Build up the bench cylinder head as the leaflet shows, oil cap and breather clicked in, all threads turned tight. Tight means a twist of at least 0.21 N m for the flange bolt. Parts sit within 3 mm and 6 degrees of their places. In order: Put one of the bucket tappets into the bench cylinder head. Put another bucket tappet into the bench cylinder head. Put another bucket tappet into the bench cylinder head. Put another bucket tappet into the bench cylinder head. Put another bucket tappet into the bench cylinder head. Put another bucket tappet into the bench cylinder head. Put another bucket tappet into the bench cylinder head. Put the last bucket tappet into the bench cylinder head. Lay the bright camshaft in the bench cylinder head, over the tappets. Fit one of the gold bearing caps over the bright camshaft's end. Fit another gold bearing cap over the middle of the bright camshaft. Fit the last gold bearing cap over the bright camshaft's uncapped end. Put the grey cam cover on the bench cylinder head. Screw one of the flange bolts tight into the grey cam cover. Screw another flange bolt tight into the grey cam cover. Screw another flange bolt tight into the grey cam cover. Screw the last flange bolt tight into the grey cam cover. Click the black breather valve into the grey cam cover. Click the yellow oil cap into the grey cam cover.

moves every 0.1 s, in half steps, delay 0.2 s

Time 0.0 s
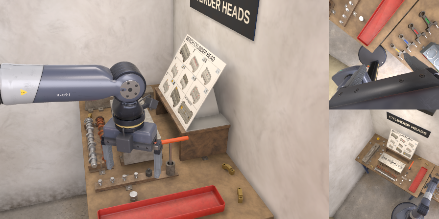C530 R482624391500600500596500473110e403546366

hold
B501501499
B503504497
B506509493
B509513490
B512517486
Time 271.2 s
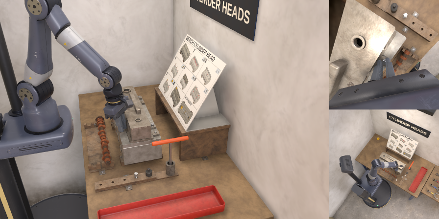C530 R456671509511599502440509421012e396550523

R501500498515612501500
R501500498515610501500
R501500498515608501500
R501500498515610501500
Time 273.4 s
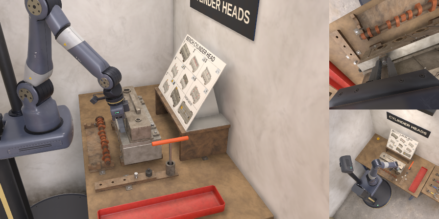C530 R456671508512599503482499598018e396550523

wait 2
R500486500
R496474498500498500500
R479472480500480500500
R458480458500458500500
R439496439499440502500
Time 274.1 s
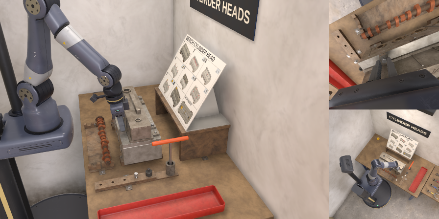C530 R456668508512599504480499598018e392548524

R430510430498428504500
R426518424496424503500
R426520424496422503500
R437520430496422503500
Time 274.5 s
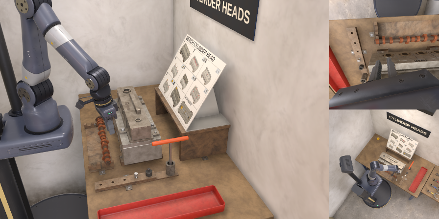C530 R442668495508599508438499578018e387548519

R452522435495422502500
R473520443495422502500
R489520452495422502500
R508518462496424500500
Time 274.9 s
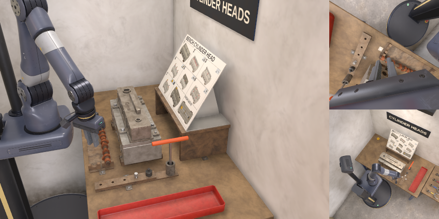C530 R430672480502600508405500532018e389550512

R529518470496424500500
R549518478496424500500
R565518486496424498500
R583518495497424496500
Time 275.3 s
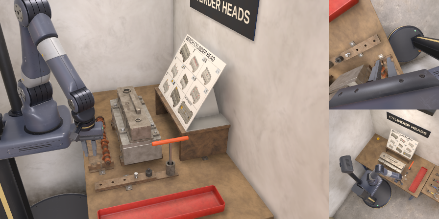C530 R433676472498600505403499474018e396554506

R596518502497424496500
R601518505497424496500
R604520504497424496500
R590524504498434495500
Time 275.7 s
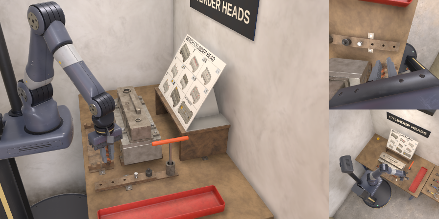C530 R452681471498600502434500425018e409561503

R576530505500446496500
R544530502499468497500
R515528501
R500516500
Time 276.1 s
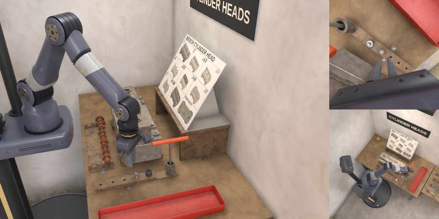C530 R471687471499600501473500404018e420569501

hold
hold
hold
hold
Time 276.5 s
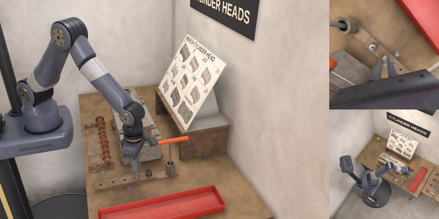C530 R471690471500600500475500403018e421570501

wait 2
R497516501500498500500
R497532501
R497538501
R498534499
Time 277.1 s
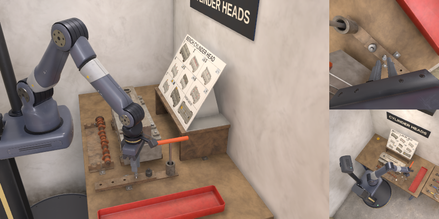C530 R471693471500600500476500403018e422571500

R498520499
hold
hold
R497498501500500500482
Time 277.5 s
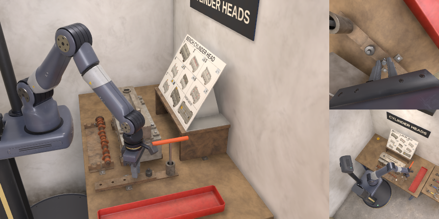C530 R471698471500600500476500403018e425574499

hold
hold
hold
hold
hold
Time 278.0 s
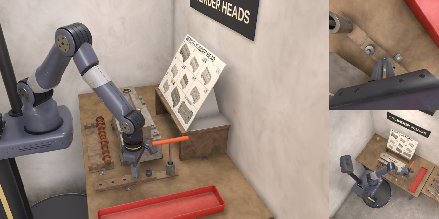C530 R471698471500600500476500403011e424574499

R499486502
R499468502
R500438500
R497416501
R499398502500498500500
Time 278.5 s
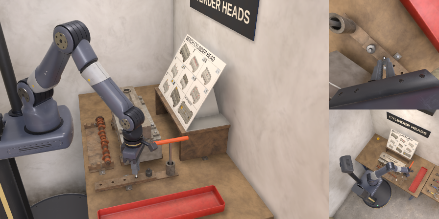C530 R471691471500600500476500403011e421570501

R504390506500494500500
R512390515500486500500
R524396528500474500500
R543412544500458500500
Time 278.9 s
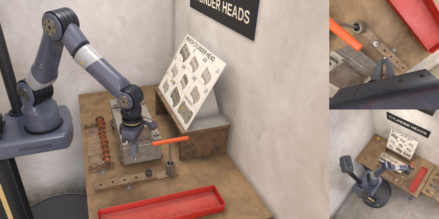C530 R472668473500600500481500402011e412561507

R558432559500444500500
R569454571500434500500
R573476578500428500500
R576490579500424500500
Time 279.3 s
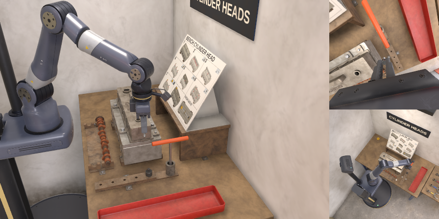C530 R484653485500600500521500402011e413559514

R573498580502424501500
R566500581503422499500
R556500580501422498500
R540500579501424498500
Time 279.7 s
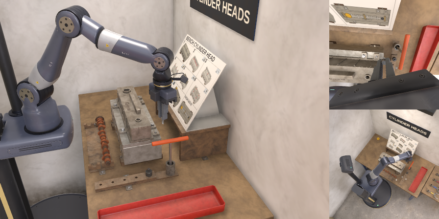C530 R503651504499600500577501436011e423565520

R528498582501422498500
R513498581501422498500
R499498580500422500500
R483498581500420500500
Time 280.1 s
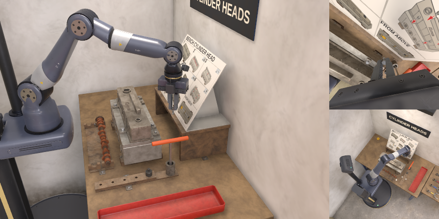C530 R508651520500600500598500482011e427568527

R469498578501422498500
R453498579501420498500
R440498577500422500500
R429498578500424500500
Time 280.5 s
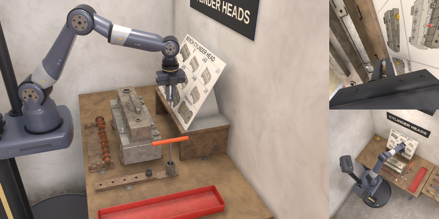C530 R503652538500600500591500542011e423564535

R420498578502422501500
R418498577502422501500
R418500577500424500500
R420506573500426500500
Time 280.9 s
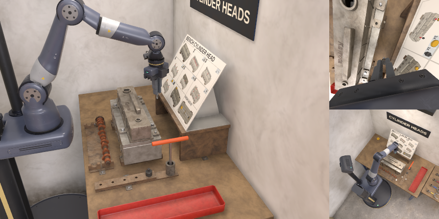C530 R487651555500600500553500585011e411557541

R429514565502434501500
R450534544502454501500
R472548524500476500500
R489546508499490502500
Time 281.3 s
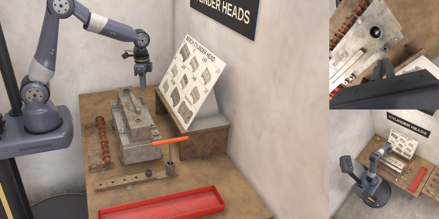C530 R472655569501600500508500600011e403553545

R497532501
R501518498
hold
hold
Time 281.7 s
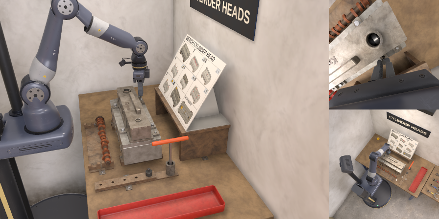C530 R471663571500600500503500600011e406555547

hold
R498498499
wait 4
R499498497
hold
hold
R499500497
hold
hold
R497508496501502498500
R498516495
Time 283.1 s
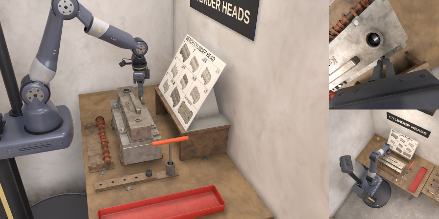C530 R471663570500600500504500600011e406555547

R497518496501500498500
R499518497
R498516499
R499516497
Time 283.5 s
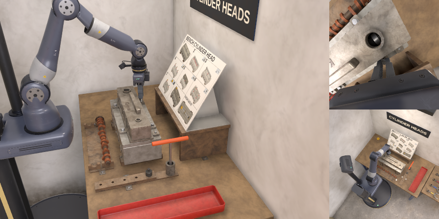C530 R471667570501600500504500600011e408556547

R498512499
R499510497
R499506497
hold
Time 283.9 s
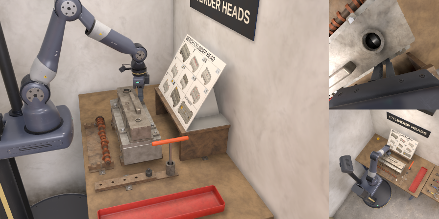C530 R471670570501600500504500600011e409557548

hold
R499500497498524504500
R498500499496550507500
R498500499493578510500
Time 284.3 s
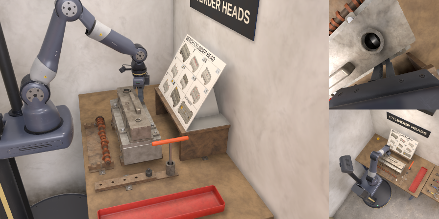C530 R471670570500600500511500599011e410557548

R498500499493600510500
R499500497492608507500
R499500497489612503500
R499500497488612501500
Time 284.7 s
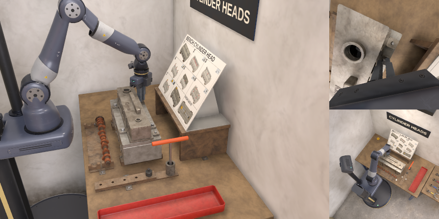C530 R471670570493600499572506569011e412558549

R499500497488614501500
R499500497489614499500
R499500497489610499500
R499500497489610499500
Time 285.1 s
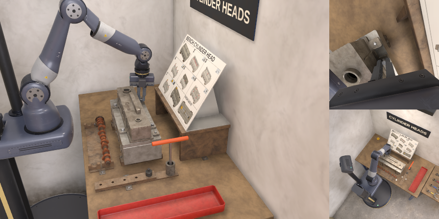C530 R471670570492600498599507491011e413559549

R499500497490612497500
R499500497490612497500
R499500497490614497500
R499500497490614497500
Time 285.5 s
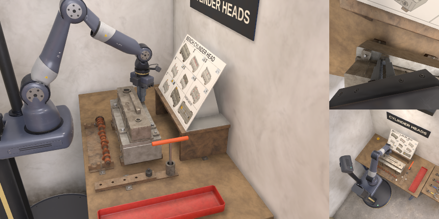C530 R471670570492600497560503420011e413559549

R499500497491612495500
R499500497490612497500
R499498497488614496500
R499498497488612496500
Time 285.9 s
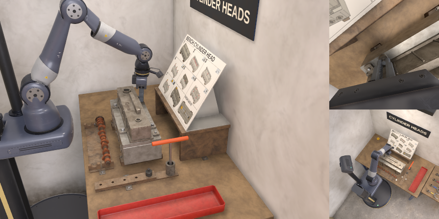C530 R471670570491600498480497402011e413559549

R499498497488612496500
R499498497487612498500
R499498497487612498500
R499498497489612499500
